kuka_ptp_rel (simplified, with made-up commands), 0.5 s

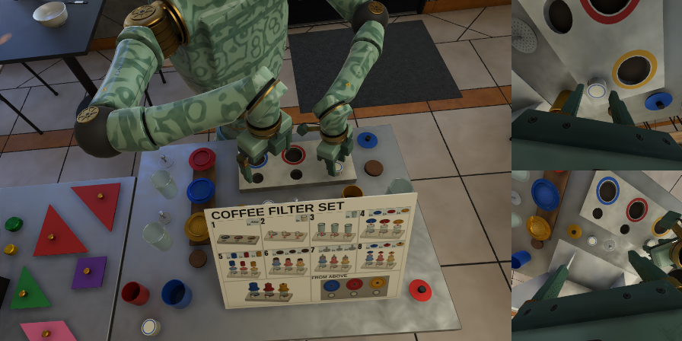R joints 102 54 -88 113 136 -117 99, 430 -246 236, 0 0 -100, 0 100 0, 110. L joints 81 0 -94 73 96 -98 118, 497 -48 58, 19 4 -98, -19 98 0, 47. Torso joints 369. Base. Camera 730 -496 838, -43 30 -85, 69 72 -9

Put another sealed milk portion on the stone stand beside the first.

R: PTP_REL {A1 -18.05, A2 1.66, A3 1.81, A4 -1.91, A5 -20.57, A6 11.71, A7 -10.38}
R: GRIP(90.0)
L: PTP_REL {A1 8.68, A2 9.41, A3 5.12, A4 6.29, A5 17.23, A6 -9.16, A7 -1.79}
